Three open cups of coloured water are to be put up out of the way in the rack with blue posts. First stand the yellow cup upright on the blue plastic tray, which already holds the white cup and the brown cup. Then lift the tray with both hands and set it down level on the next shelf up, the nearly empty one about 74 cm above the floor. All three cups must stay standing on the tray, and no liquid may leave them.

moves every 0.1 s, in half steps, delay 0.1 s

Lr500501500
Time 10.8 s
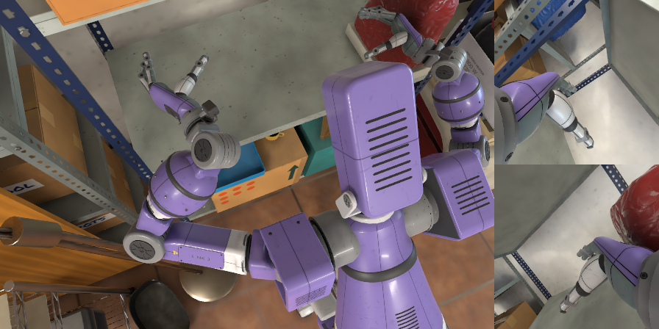C569 R580680410401517498493470595096t515488623i521606624m504606625r487607622e663734348 L465644363508505600600495492096t515512623i521394624m504394625r487393622e446695282

R490502498499500504500t500505501i500495501m500495500r500495500 L498502506t500494501i500506501m500506500r500506500
R474504497497498508500 L495504513502502501500t500489501i500511501m500512500r500512500
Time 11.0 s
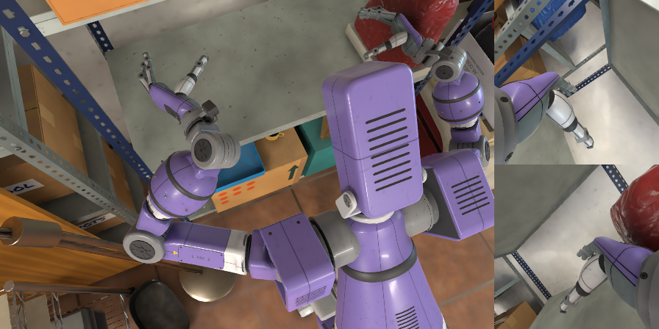C569 R579680410401516498493470595096t515489623i521604625m504605625r487606622e663734348 L465644363508505600600495492096t515511623i521396625m504395625r487395622e446695283

R449510494494496515500i500495501m500495500r500495500 L491508524501506503500t500488501i500512501m500512500r500512500
R428514488492496523500t500505500i500495500m500495500r500495500 L487512534503508503500t500487500i500512500m500512500r500512500
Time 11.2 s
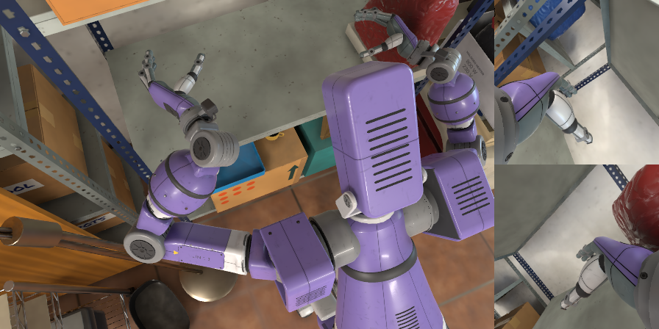C569 R574680410401511496493471596093t515493624i521600625m504602625r488602622e660737349 L465645365510505599599496491082t515502624i521405626m504404625r487404622e446697282

R408520483491494529500m500495500r500495500 L483518545507510505500t500488500i500511500m500512500r500512500
R398520475493494531500t500507501i500497500m500499500e394576499 L482526555510510508500t500488500i500511500m500512500r500512500
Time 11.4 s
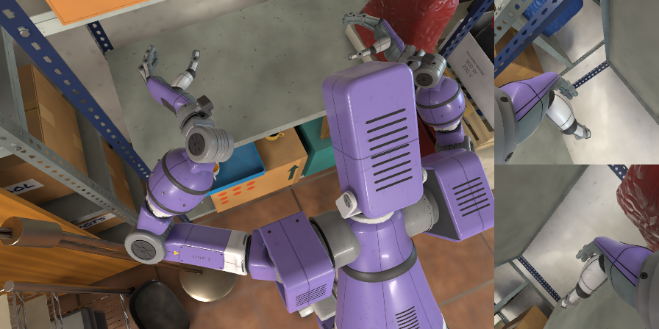C569 R565682408400500494494474596086t515496624i521597625m504598625r488598622e652743350 L463646370513503599599498487068t515495624i521412626m504411625r488411622e447700282

R397522468492492533500t500517501i500492501m500495500e380580485 L480534559513510511500t500487500i500511500m500512500r500512500
R397522462491490535500t499500500i500501500m500499500 L481542557517510513500t500489500i500511500m500512500r500512500
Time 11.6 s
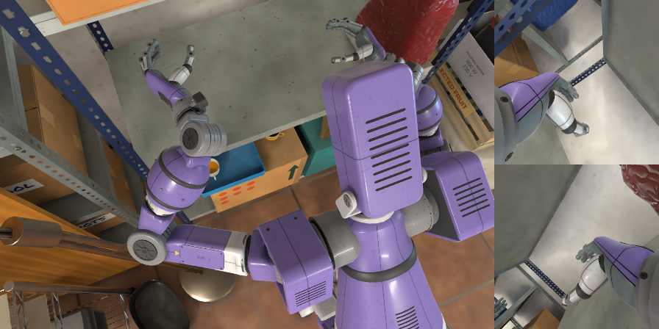C569 R554684404401488492495476597080t515502625i521595626m504597625r488597622e639751349 L461650376517499599599503483054t515487624i521419626m504419625r488419622e447704282

R403524456492488538500t500496500i500502500 L484550549519508513500t500490500i500512500m500512500r500512500e507546481
R413524453495488537500t500491499 L488554543520506516500t500491500i500506500m500505500r500505500
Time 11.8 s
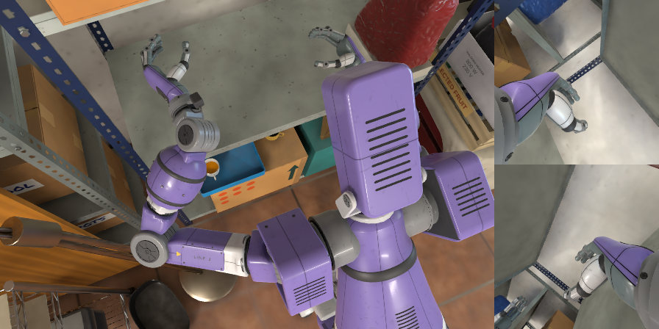C569 R543686400404474488494478597080t515501625i521595626m504596625r488597622e627758345 L459654382520494598598509480040t515481624i521426626m504426625r488426622e448709280

R425524449495486537500 L493560531519502518500t500498500i500506500m500505500r500505500
R432524447494486534500 L498566523519498518500t500497500
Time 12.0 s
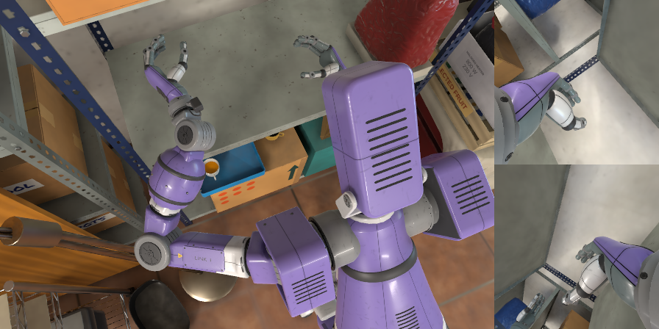C569 R535687394409462484492478597084t515498624i521597626m504596625r488597622e620762339 L459660385522488597597517480033t515477625i521429626m504429625r488429622e449714279

R438524443492482533500 L504570512519494518500t500497499i500504499
R449524443491480531500 L508570501518492515500t501487497i500508498m500504499
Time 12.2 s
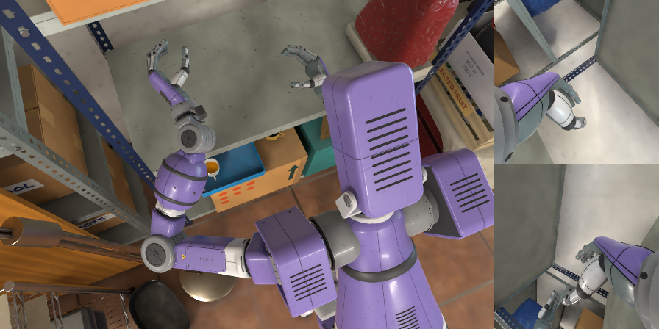C569 R529689388416450480489480597084t515497624i521597626m504596625r488597622e617764336 L459667387521483596596524483030t515476624i521432625m504431625r488431622e452722278

R461526445489478530500 L514574492516488514500t500497500i500502500m500501500e556604497
R470524444488476527500 L516574485514482514500t500502501i500498501e567606497
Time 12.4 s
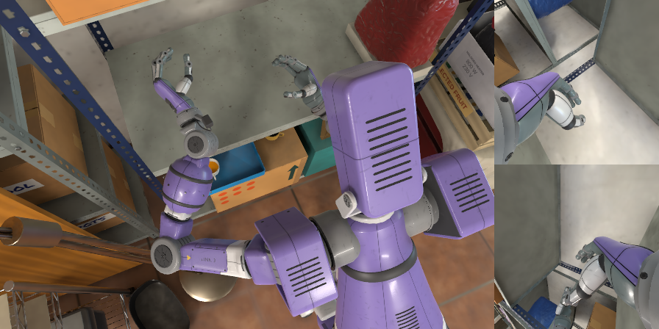C569 R524691382423441476483482597084t515497624i521597626m504596625r488597622e619763337 L460675386519479596595530488019t516469623i521436624m504433625r488431622e457733277

R479524447487472525500 L518570479513478511500i500495501e569594493
R486524450487470525500 L522564474512476509500m500499500e568580489
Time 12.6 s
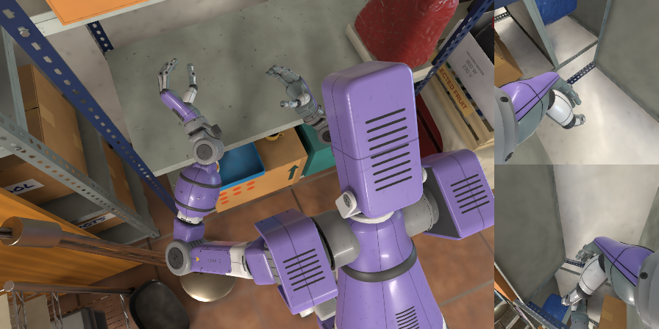C569 R522694376432432472475485596084t515497624i521597626m504596625r488597622e622761340 L462683384512475596594535497026t515474624i521433626m504432625r488431622e464743276

R495526456487472523500 L526560471509476505500e568570489
R499526457487472523500 L526558469507474505500e569562487
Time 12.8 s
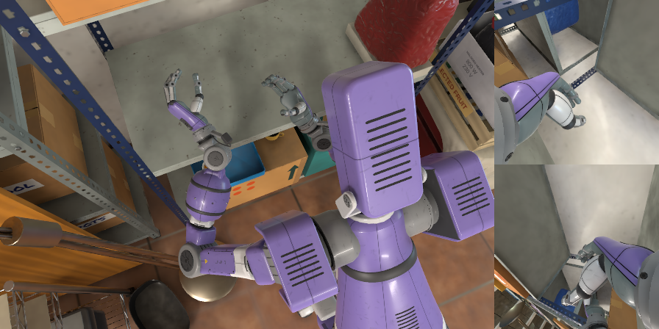C569 R522696371441425469467487593084t515497624i521597626m504596625r488597622e624759344 L464689381504473596593537506028t515474624i521432625m504432625r488431622e471750275

R504524461487472523500 L527554467507474505500e565552486
R507526464489470524500 L528552465505474504500
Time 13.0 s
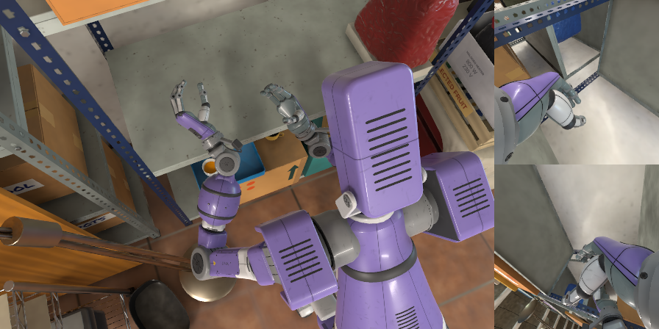C569 R523699367451419467458489590084t515497624i521597626m504596625r488597622e624758345 L466695377496471596591538516028t515475625i521432625m504432625r488431622e478756273

R511528466490470522500 L529550462503474503500
R512526468490472522500 L530548458504474501500
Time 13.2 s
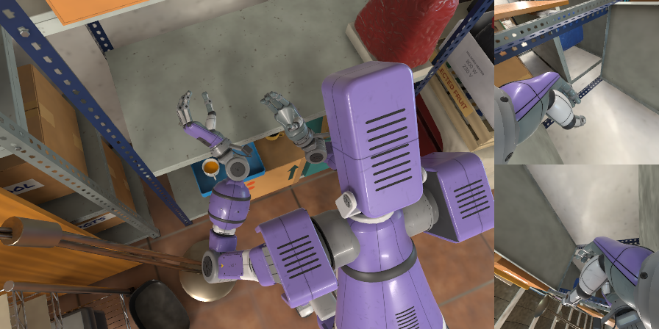C569 R524701363462414466450488586084t515497624i521597626m504596625r488597622e624757347 L469701373487470594588539525028t515475625i521432625m504432625r488431622e485760270

R515528471487472523500 L532546454502474501500
R518528475487470525500 L531546452503474499500e552522470
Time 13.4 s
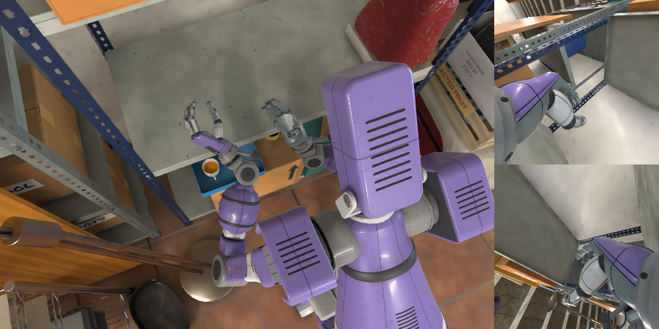C569 R526704360473410467442488581084t515497624i521597626m504596625r488597622e624757347 L472706368478469593586540533028t515475625i521432625m504432625r488431622e492763267

R521530478487470523500 L531546450501476498500e546516468
R523530479487472523500 L530546447499478497500e545512465
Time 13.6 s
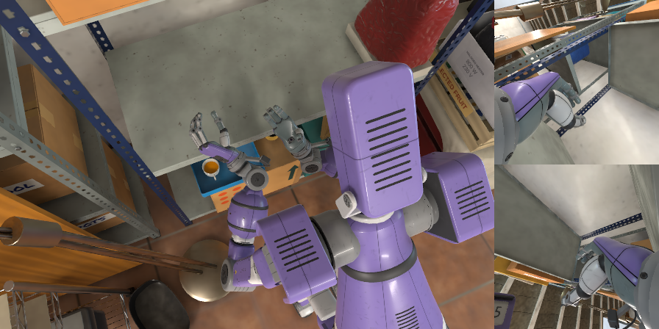C569 R529707358485406469435486575084t515497624i521597626m504596625r488597622e623757347 L475711363470469590583539541028t515475625i521432625m504432625r488431622e497765263

R525530479487472523500 L528544447500478496500e533506463
R524528481485472522500 L526542446500480496500e527502463
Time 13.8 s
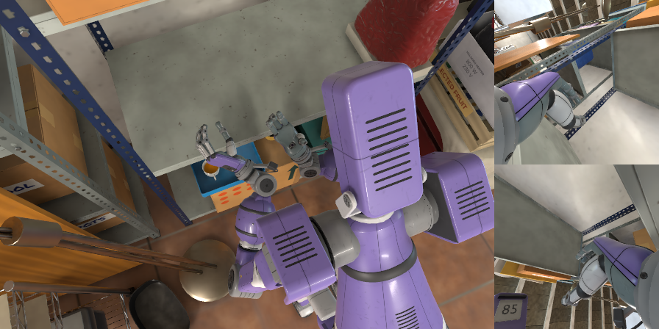C569 R532710355496404473429484568084t515497624i521597626m504596625r488597622e622758346 L478716357463471588580539547028t515475625i521432625m504432625r488431622e501766259

R525530484485472522500 L524544447496484494500e528502459
R528530487483474522500 L520546446495486492500e532500454
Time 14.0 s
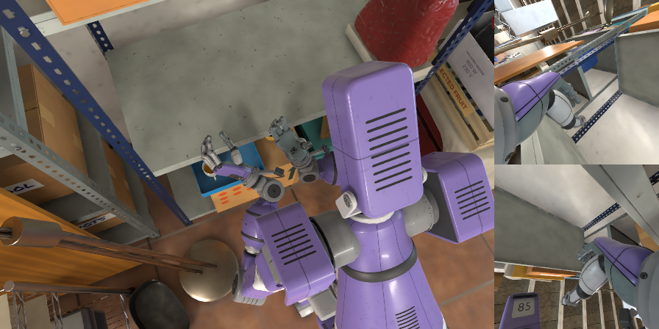C569 R535714354506403478423481561084t515497624i521597626m504596625r488597622e622758345 L481721351457473586577538551028t515475625i521432625m504432625r488431622e504766254

R528528489483474522500 L517548449491486490500e530496454
R530530488481474523500 L513554454489488490500
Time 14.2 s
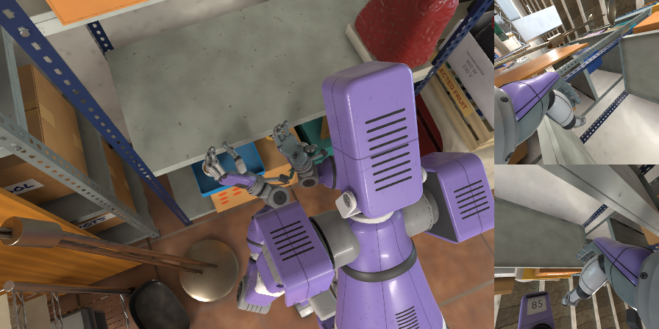C569 R538716353515402485419479555084t515497624i521597626m504596625r488597622e622759344 L482726345452477585576537553028t515475625i521432625m504432625r488431622e507766249

R529530490481474523500 L504558461485490488500
R530530494482474521500 L497562469483490487500
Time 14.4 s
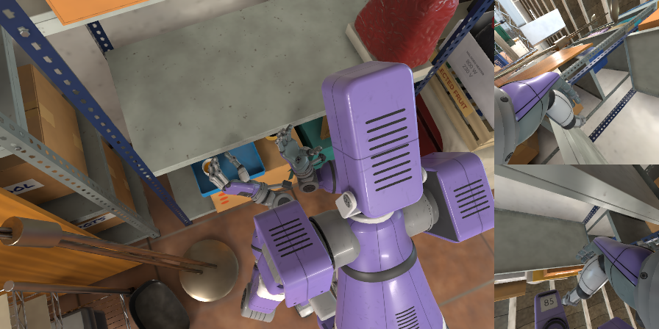C569 R542720352524403494416476549084t515497624i521597626m504596625r488597622e622760342 L483732341448483584576537554028t515475625i521432625m504432625r488431622e509765244

R530530494480474520500 L491564479482492485500
R529530496478474520500 L485564488480494484500
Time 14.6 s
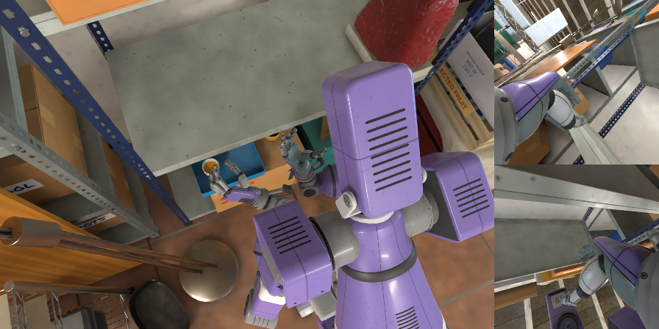C569 R546723352531405504414473543084t515497624i521597626m504596625r488597622e622761341 L482739338445492583576536554028t515475625i521432625m504432625r488431622e511764241

R529530498477474521500 L481562495479494482500
R530530500478476520500 L479558499482496480500e522498491
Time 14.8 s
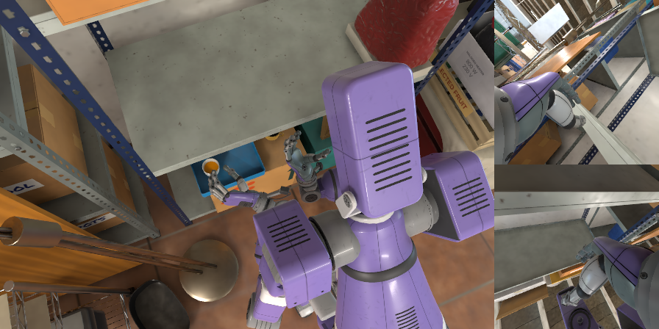C569 R549726352538409515412470536084t515497624i521597626m504596625r488597622e623762339 L480746337443501582577536553028t515475625i521432625m504432625r488431622e513763240

R529528502478476520500 L478554502482498480500e522500493
R527528502476476519500 L478552502482498480500e512500496
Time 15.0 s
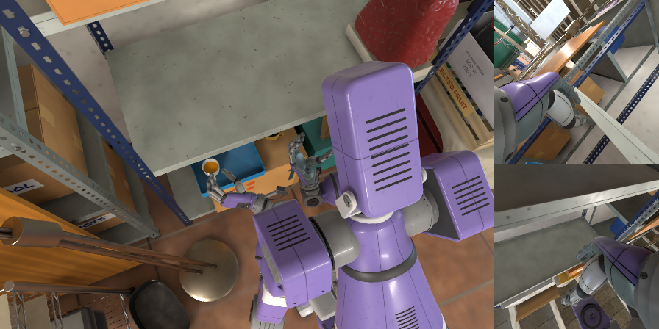C569 R552730353542413526411466531084t515497624i521597626m504596625r488597622e624762337 L477753338443511581579533551028t515475625i521432625m504432625r488431622e515763239

R525530503476476519500 L480550503482500480500
R525530507474478518500 L479548505484502479500
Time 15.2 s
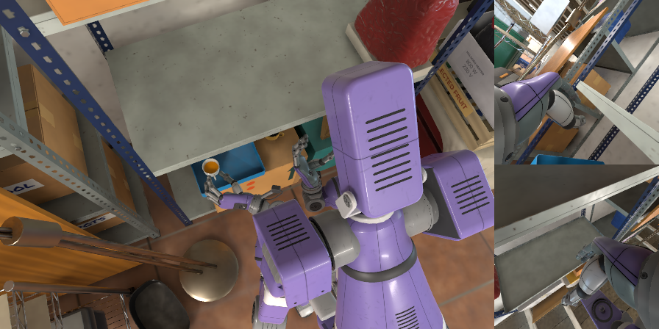C569 R555733353545419538411463526084t515497624i521597626m504596625r488597622e626763336 L475758338444520580581531549028t515475625i521432625m504432625r488431622e515763239

R524532509473478516500 L477546504484502479500
R523530508473478516500 L479542505484502479500
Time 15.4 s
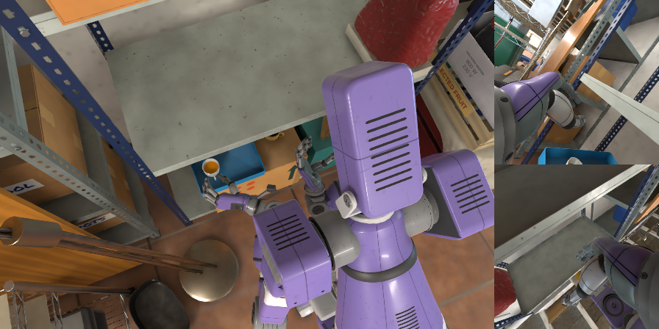C569 R558737355546426549411460523084t515497624i521597626m504596625r488597622e628763334 L473764339446529579584527547028t515475625i521432625m504432625r488431622e515763239

R520532510473478516500 L479540505485504477500
R519532513471478515500 L480538503485506477500
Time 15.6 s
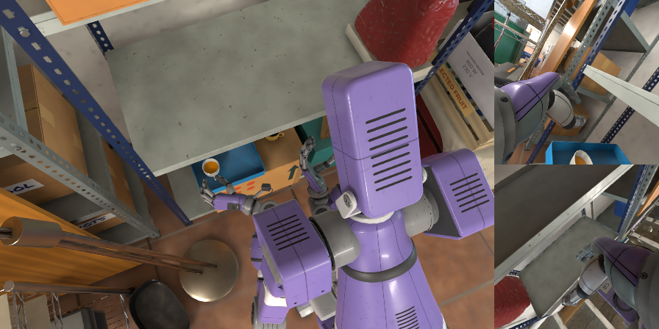C569 R560740356546434560412457520084t515497624i521597626m504596625r488597622e630763333 L471768339450537578587523545028t515475625i521432625m504432625r488431622e515763239

R516532514471480515500 L478536501485506477500e475496497
R516536514469480514500 L478534501487506478500
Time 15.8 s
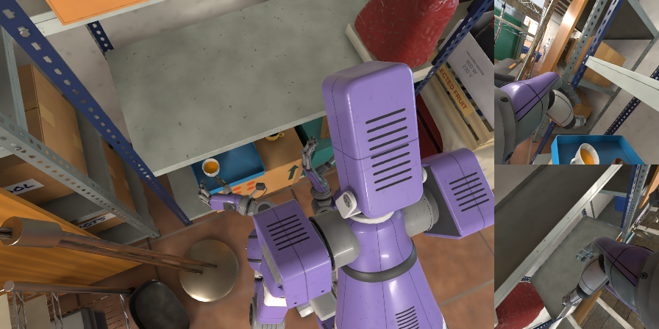C569 R562744358544444570413454518084t515497624i521597626m504596625r488597622e632763332 L469773339455545577589518541028t515475625i521432625m504432625r488431622e512763238

R513538516469480514500 L479532499487508478500
R511540517467482513500e519492501 L482532498487508478500
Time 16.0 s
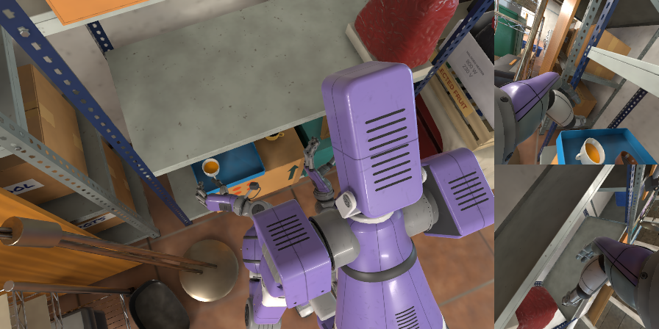C569 R563749360541454579414452517084t515497624i521597626m504596625r488597622e635762332 L467776339461552576592512538028t515475625i521432625m504432625r488431622e510762238

R506542517468484512500 L482528496489510479500
R504546518468484512500 L482526496489510477500
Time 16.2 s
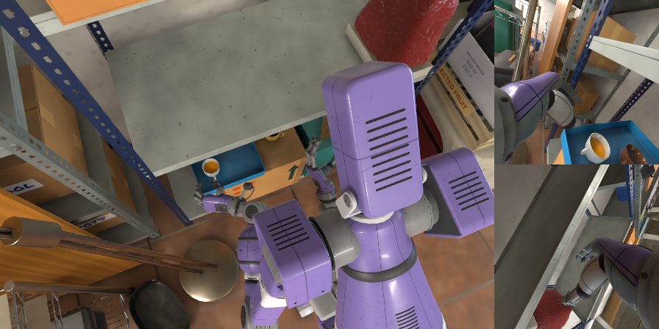C569 R564753362538466586415450517084t515497624i521597626m504596625r488597622e637761332 L465780339468558575594507535028t515475625i521432625m504432625r488431622e507761237

R501548520466484511500 L484524492489510477500
R499550521464484510500 L486520493491510479500
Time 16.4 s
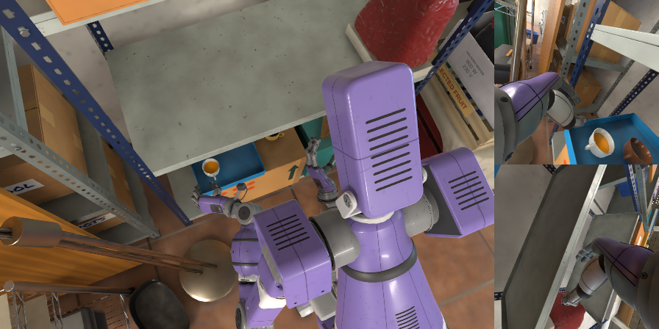C569 R564759365534478592416449518084t515497624i521597626m504596625r488597622e639761332 L464783338476563574595500531028t515475625i521432625m504432625r488431622e503759236

R493552525463486508500 L488518493492508482500
R488550527465488508500 L489514494493508485500
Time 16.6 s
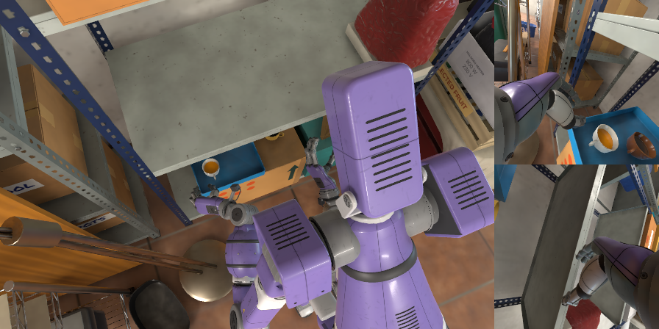C569 R563765367529491595417449521084t515497624i521597626m504596625r488597622e640760332 L462785337483566573596494528028t515475625i521432625m504432625r488431622e500758235

R482550532463490508500e501496513 L492510493494506487500
R476548536464492506500e496496518 L496506494497504490500
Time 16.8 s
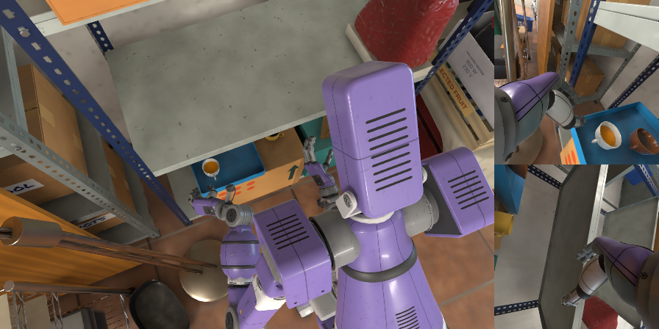C569 R561771371526505597418449525084t515497624i521597626m504596625r488597622e640760333 L462786337488569572596490526028t515475625i521432625m504432625r488431622e497756234

R470546540461494507500e487498517
R462542546461496507500
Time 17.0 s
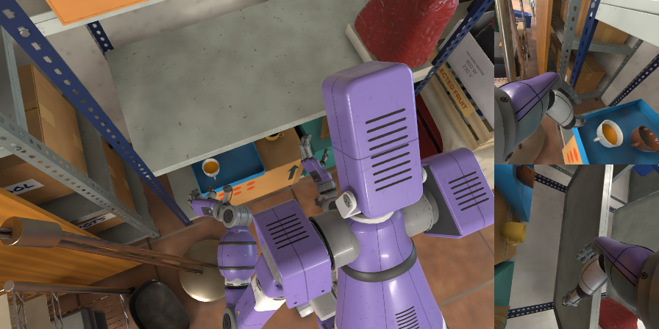C569 R558777375523519595418451530084t515497624i521597626m504596625r488597622e639760334 L462787336490569571596488525028t515475625i521432625m504432625r488431622e497756233

R454538549461498507500
R447536551460502504500
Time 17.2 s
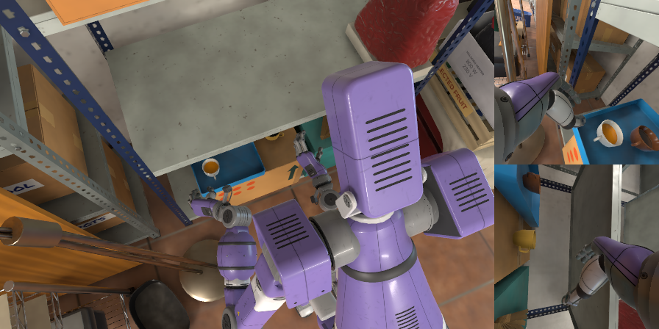C569 R553782380522532592419454536084t515497624i521597626m504596625r488597622e636760336 L462787336490569571596488525028t515475625i521432625m504432625r488431622e497756233

R438532552461506503500
R430532551461508501500e426506522
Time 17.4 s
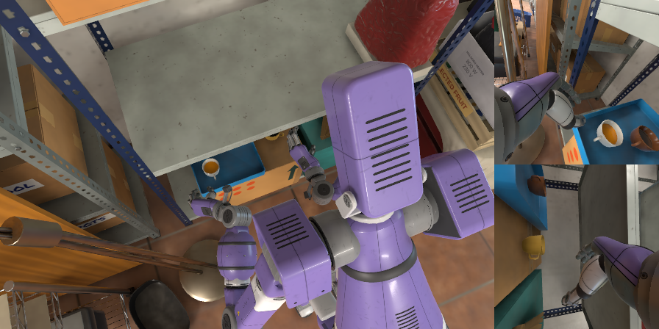C569 R547786385524545586420459544084t515497624i521597626m504596625r488597622e630761337 L462787336490569571596488525028t515475625i521432625m504432625r488431622e497756233

R424532551463512497500e408502524
R421530547466516494500e393500518
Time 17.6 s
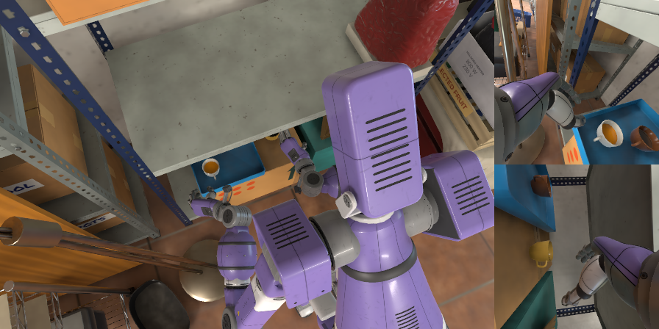C569 R539790390528556578422466553084t515497624i521597626m504596625r488597622e620762340 L462786336490569571596488525028t515475625i521432625m504432625r488431622e497756233

R423530542469518491500e384494508
R422530537471520485500e372484506
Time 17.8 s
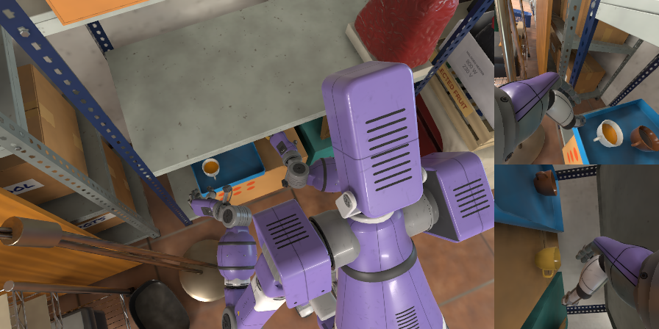C569 R531793395535563569425475561084t515497624i521597626m504596625r488597622e608761341 L462787336490569571596488525028t515475625i521432625m504432625r488431622e497756233

R432530528475520482500
R439530520477518483500e383464504
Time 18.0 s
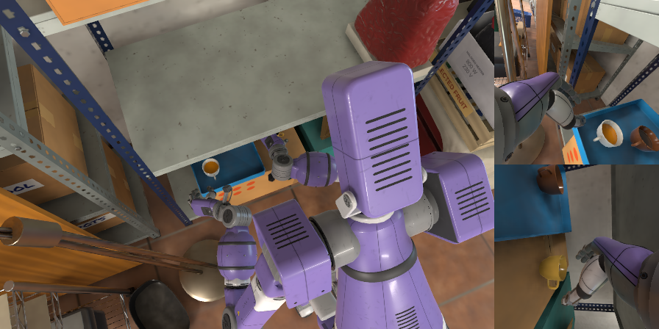C569 R524797398544567560429486569084t515497624i521597626m504596625r488597622e594759341 L462787336490569571596488525028t515475625i521432625m504432625r488431622e497756233

R455526513480514484500e408460506
R472518507487510489500e435466508
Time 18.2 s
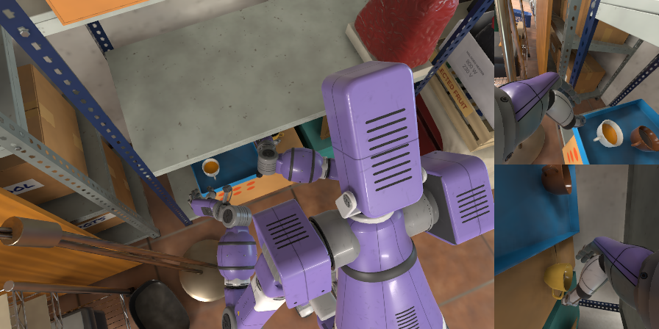C569 R519800399552568552432496573084t515497624i521597626m504596625r488597622e584754342 L462787336490569571596488525028t515475625i521432625m504432625r488431622e497756233

R486510503494506493500
hold
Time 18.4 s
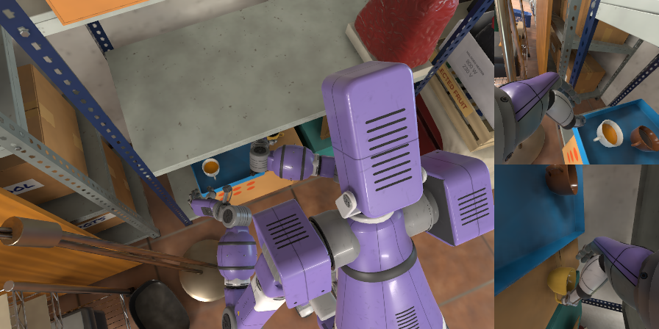C569 R517801399555568549434500575084t515497624i521597626m504596625r488597622e579752342 L462787336490569571596488525028t515475625i521432625m504432625r488431622e497756233

hold
R500502500
